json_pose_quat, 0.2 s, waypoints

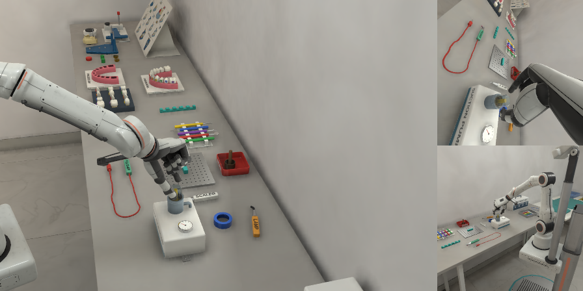R 595 -127 160, 34 -21 -92, 62 79 4, 35, tips 21 27 176, 21 104 178, 10 63 94, -14 59 84, -31 57 76. Base. Camera 40 -1182 1028, 47 71 -52, 84 -54 3
{"arm": {"position": [0.595, -0.127, 0.160], "rotation": [0.197, 0.323, 0.924, -0.046], "gripper": 0.035, "thumb": [0.021, 0.027, 0.176], "index": [0.021, 0.104, 0.178], "middle": [0.010, 0.063, 0.094], "ring": [-0.014, 0.059, 0.084], "little": [-0.031, 0.057, 0.076]}, "base": [0.000, 0.000, 0.000]}

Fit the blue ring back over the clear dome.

{"arm": {"position": [0.595, -0.127, 0.182], "rotation": [0.197, 0.327, 0.923, -0.047], "gripper": 0.038, "thumb": [0.021, 0.026, 0.176], "index": [0.021, 0.107, 0.178], "middle": [0.009, 0.063, 0.103], "ring": [-0.014, 0.057, 0.091], "little": [-0.031, 0.057, 0.080]}}
